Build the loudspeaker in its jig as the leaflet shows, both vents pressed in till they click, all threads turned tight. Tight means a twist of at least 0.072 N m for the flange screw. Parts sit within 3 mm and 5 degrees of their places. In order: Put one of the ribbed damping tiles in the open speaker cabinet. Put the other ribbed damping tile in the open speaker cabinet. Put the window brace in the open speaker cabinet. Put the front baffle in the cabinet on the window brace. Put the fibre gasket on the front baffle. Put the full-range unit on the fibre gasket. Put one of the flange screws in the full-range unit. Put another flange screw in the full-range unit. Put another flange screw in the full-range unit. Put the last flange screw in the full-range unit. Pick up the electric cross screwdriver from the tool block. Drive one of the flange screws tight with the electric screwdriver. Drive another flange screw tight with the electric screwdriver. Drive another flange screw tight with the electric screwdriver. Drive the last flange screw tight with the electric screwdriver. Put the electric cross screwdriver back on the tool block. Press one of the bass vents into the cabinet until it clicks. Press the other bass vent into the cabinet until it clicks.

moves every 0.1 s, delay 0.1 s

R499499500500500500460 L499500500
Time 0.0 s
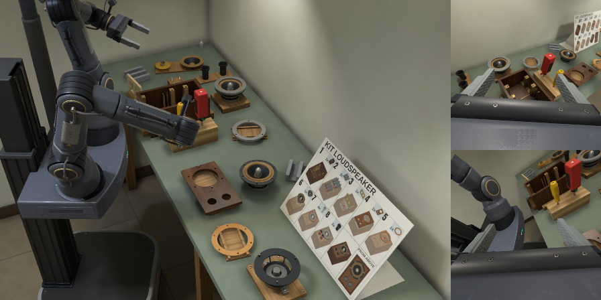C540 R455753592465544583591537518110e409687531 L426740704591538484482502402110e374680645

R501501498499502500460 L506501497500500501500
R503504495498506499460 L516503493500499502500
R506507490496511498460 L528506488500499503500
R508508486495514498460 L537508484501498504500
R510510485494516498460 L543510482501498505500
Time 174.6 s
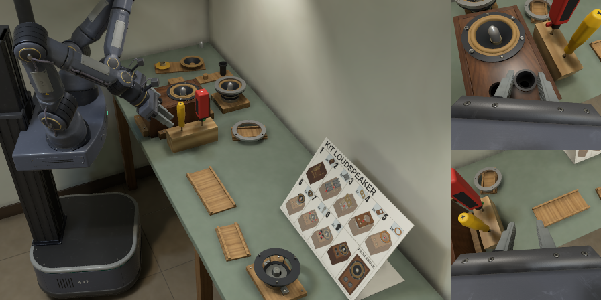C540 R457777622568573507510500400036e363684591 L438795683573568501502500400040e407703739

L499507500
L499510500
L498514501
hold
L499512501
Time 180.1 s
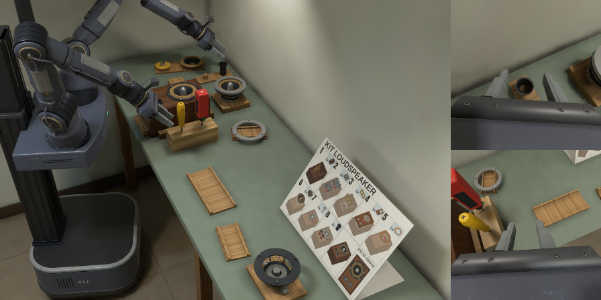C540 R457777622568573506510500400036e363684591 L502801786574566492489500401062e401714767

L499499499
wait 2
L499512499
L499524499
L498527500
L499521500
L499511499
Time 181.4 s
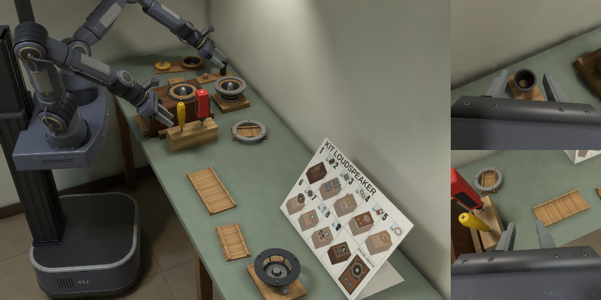C540 R457777622568573506510500400036e363684591 L502813785574566491489500401062e403721773

hold
hold
L499498500500500500460
L499499500500500500490
L499499500500500499490
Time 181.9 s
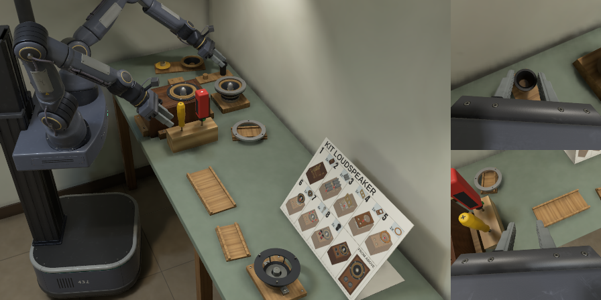C540 R457777622568573506510500400036e363684591 L502813785574567491489500401041e403721773

L499499499500500499490
hold
hold
hold
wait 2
L499486500
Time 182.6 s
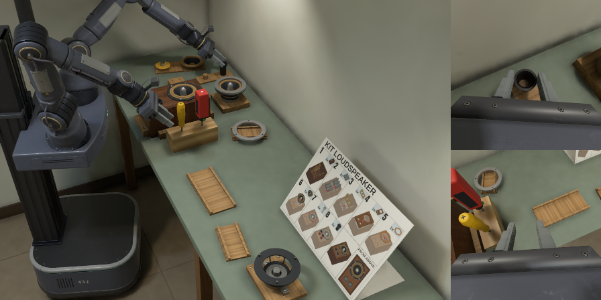C540 R457777622568573506510500400036e363684591 L502813785575566491489500401041e402721773

L499471500
L499457499
L498450497
L493448491501502500500
L486451482501504500500
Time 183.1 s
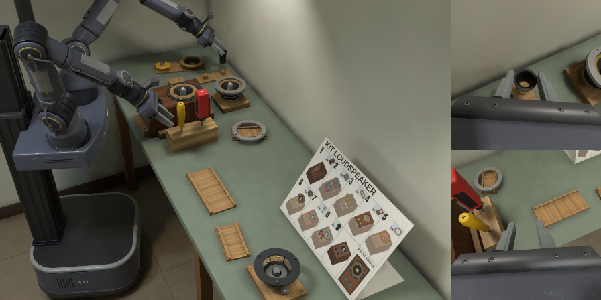C540 R457777622568573506510500400036e363684591 L501794785575566491489500401041e400711766

L477465471500506500500
L470479461499508500500
L466489455500509500500
L464491453500509501500
L464492454500509501500
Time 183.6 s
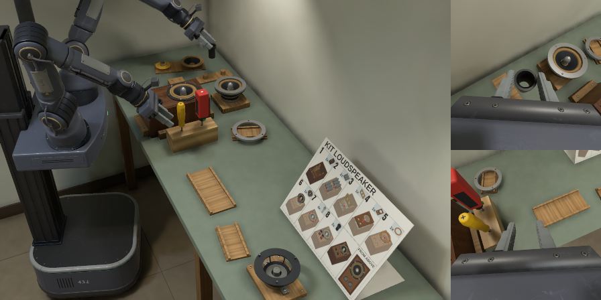C540 R457777622568573506510500400036e363684591 L487781767573566482476501403041e386696759

L465492454500510500500
L464493454499510500500
L464494455499509500500
L464495454500509500500
L464496454500510500500
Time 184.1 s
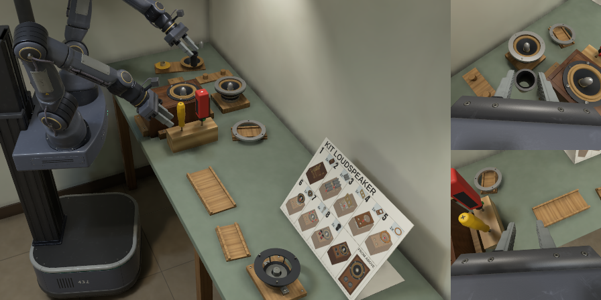C540 R457777622568573506510500400036e363684591 L467777740569566470459500409041e367687754

L464497454500510500500
L465498455500509500500
L464499455500509500500
L464500455500510500500
L464500454499510501500
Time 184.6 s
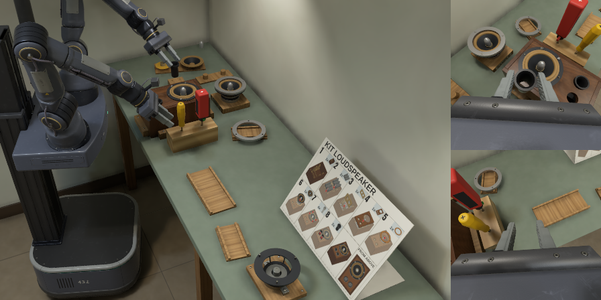C540 R457777622568573506510500400036e363684591 L448776716563566458444501417041e355684751

L464500455499509501500
L464499456500509500500
L467501460500509500500
L477509472500506500500
L489515486500503500500
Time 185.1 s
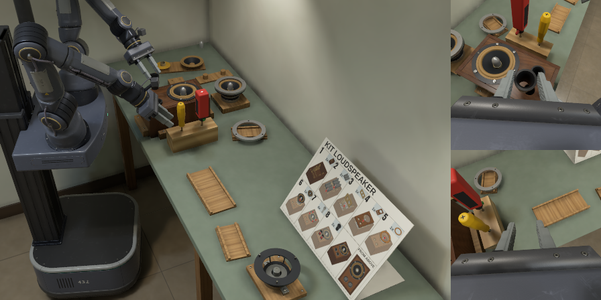C540 R456777622568573507510500400036e363684591 L432777695555566449432500426041e350684750

L496512496
hold
hold
hold
hold
hold
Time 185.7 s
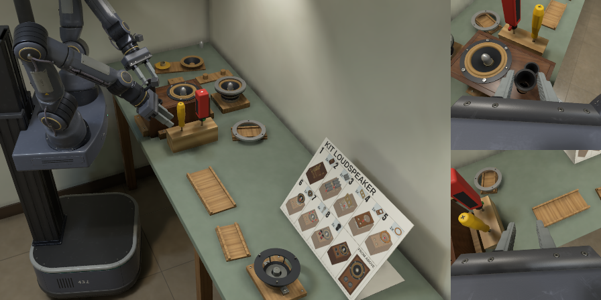C540 R457777622568573507510500400036e363684591 L431781694555566449432500427041e353684750

L500500501
hold
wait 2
L499503500498500499500
L500506500497500498500
L500507501497500499500
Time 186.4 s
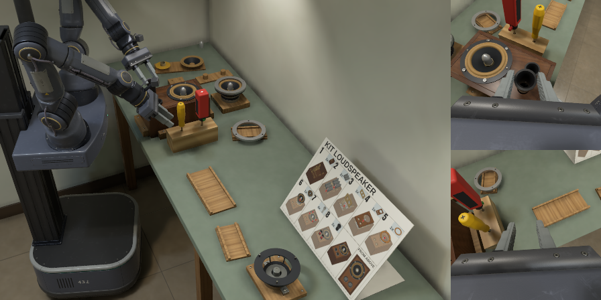C540 R457777622568573507510500400036e363684591 L431781694555565448432500427041e354684750

L500506501
L500506501
L499506500500500499500
L499507501
hold
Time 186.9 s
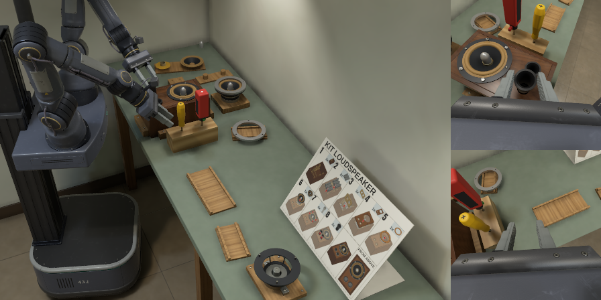C540 R456777622568573507510500400036e363684591 L431784694557562446432499427041e359684751

hold
hold
L500502499
L500498499
L500493499
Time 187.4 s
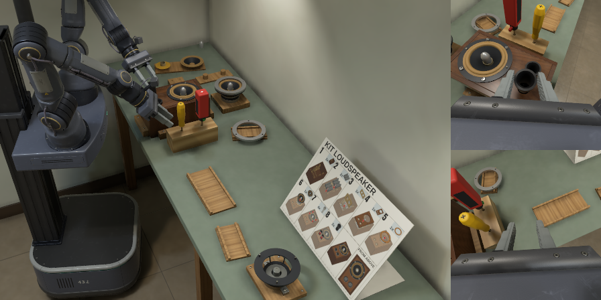C540 R456777622568573507510500400036e363684591 L431784694557563446432499427041e358684751

L500490499
R499499500 L499493500
hold
hold
hold
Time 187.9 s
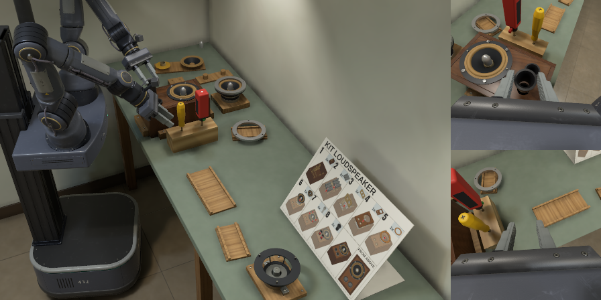C540 R457777622568573507510500400036e363684591 L431781694556563446432499427041e355684750

L499499500501500502500
L499499500503500503500
L499499500504500503500
L499499500503500502500
hold
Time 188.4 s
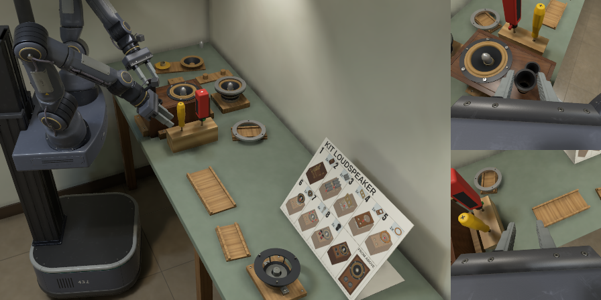C540 R457777622568573507510500400036e363684591 L431781694553568449432499427041e354684750

hold
hold
L499503500499500499500
L499506500498500498500
L499506500498500498500
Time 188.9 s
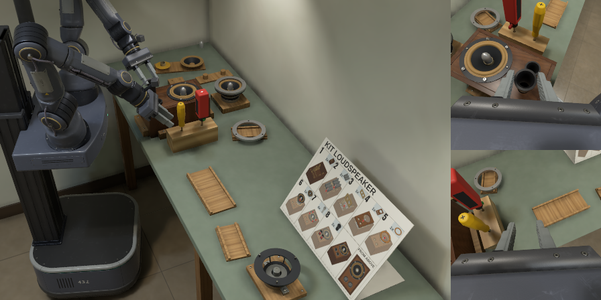C540 R457777622568573507510500400036e363684591 L431782694554566448432499427041e355684750

L499507501
L499506500
L500506500
hold
hold
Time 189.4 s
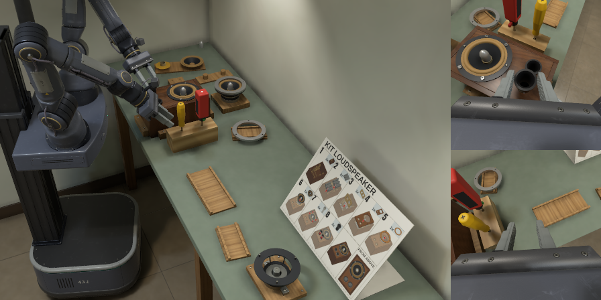C540 R457777622568573507510500400036e363684591 L431785694555566448432499427041e359684751

hold
L499506500
L499513500
L499517500
L499516500e523505501
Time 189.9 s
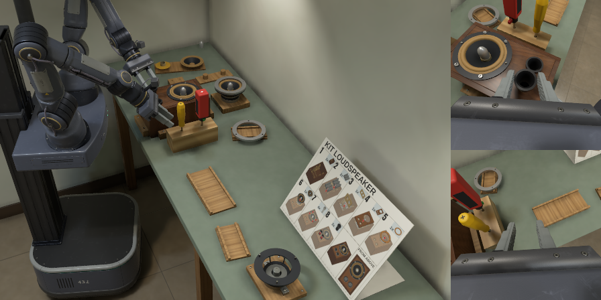C540 R457777622568573507510500400036e363684591 L432790694555565448431499427041e366685751

L499515500
L499514500
L499509500
hold
hold
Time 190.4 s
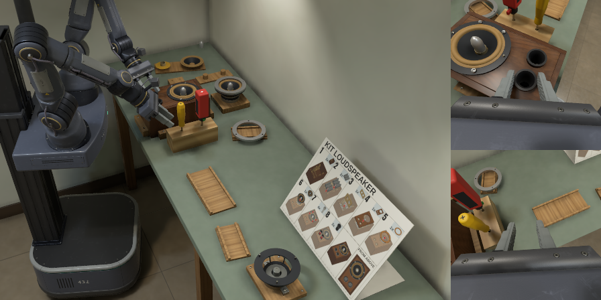C540 R457777622568573507510500400036e363684591 L431796694555565448432499427041e375688750

hold
L499504500
L499508500
L499511501
L499514501
hold
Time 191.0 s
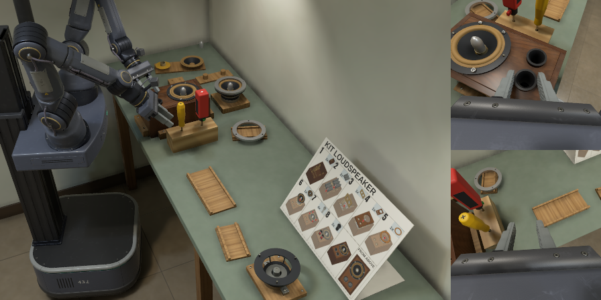C540 R456777622568573507510500400036e364684591 L431796694556563447431500427041e378688750

hold
L499508501
L499504501
L499503501
hold
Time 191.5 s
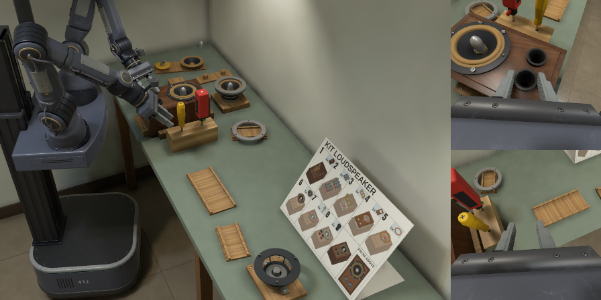C540 R457777622568573507510500400036e363684591 L431796694556564447431500427041e377688750

hold
L499500500
L499498500
L499497500
hold
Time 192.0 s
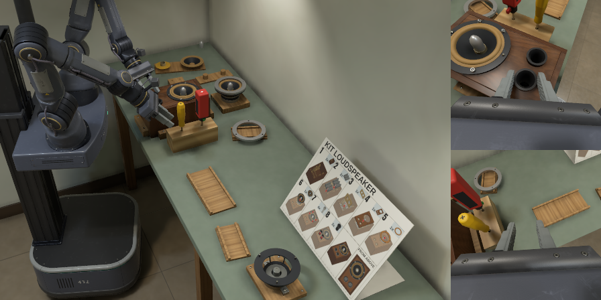C540 R457777622568573507510500400036e363684591 L431796694555566448431500427041e376688750

hold
R499499500500500500540 L499498500
R499499500500500500540 L499499500499499500510
R499499500500500500540 L499500500499499500507
R499500500500500500540
R499500500500500500537
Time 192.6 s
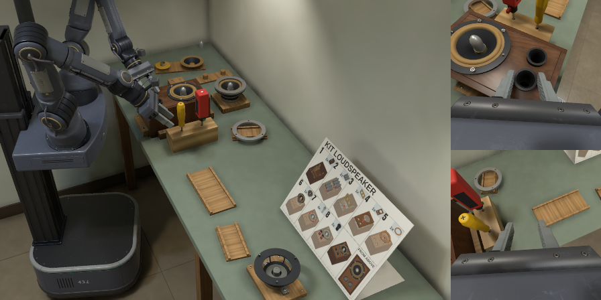C540 R457777622568573507510500400058e363684591 L431796694555566448432500427051e376688750

L499498500
L499489500
L500479504500499500532
L505475517501494501500
L511478531501488502500
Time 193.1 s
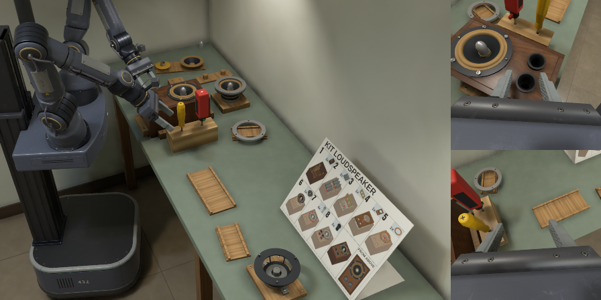C540 R457777622568573507510500400080e363684591 L432791695555566449433499426048e369686751

L515482540501484502500
L516485544502483503500
L514488539502485503500
L513490535501487502500
L511491530501489502500
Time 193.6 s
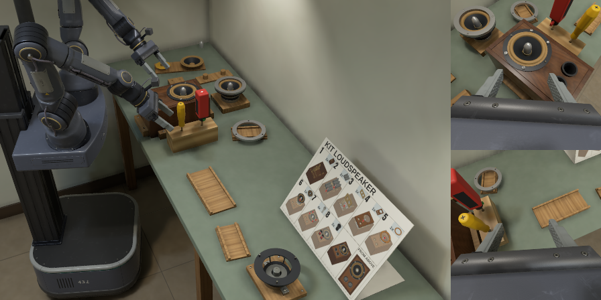C540 R457777622568573507510500400080e363684591 L440782717564570468457499410080e351684750

L509491528501489502500
L509491526501489502500
L508492525501490502500
L507493524502491502500
L506494521501492502500
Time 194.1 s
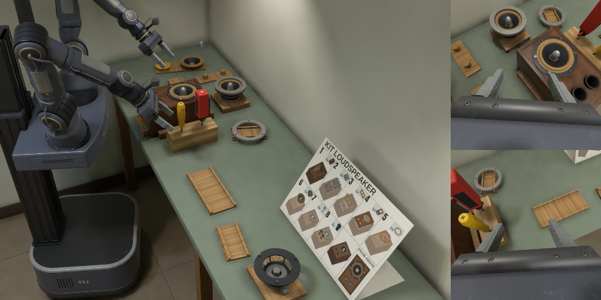C540 R457777622568573507510500400080e363684591 L445778730567572480473499404080e348684750

L504496514501494501500
L501499506
hold
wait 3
L499500499
L498500498
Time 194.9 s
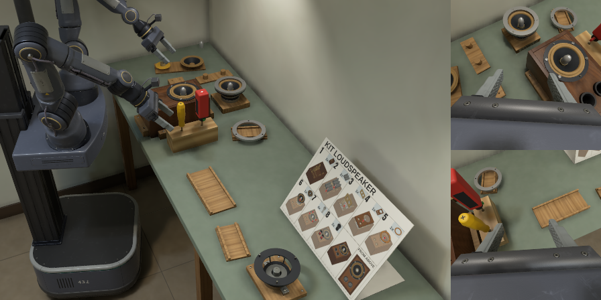C540 R457777622568573507510500400080e363684591 L447777735567573486479500402080e348684749

hold
hold
hold
hold
hold
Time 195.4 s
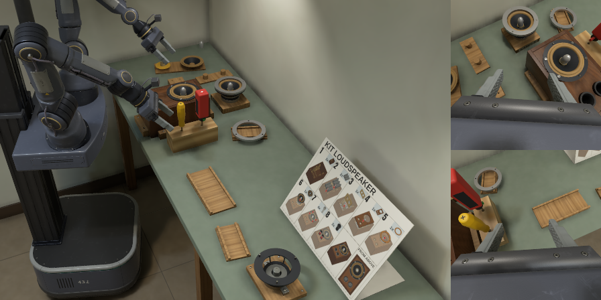C540 R457777622568573507510500400080e363684591 L447777735567573486479500402080e348684749

hold
hold
hold
hold
hold
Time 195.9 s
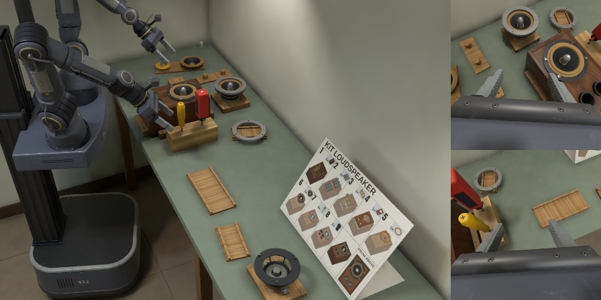C540 R457777622568573507510500400080e363684591 L447777735567573486479500402080e348684749

done
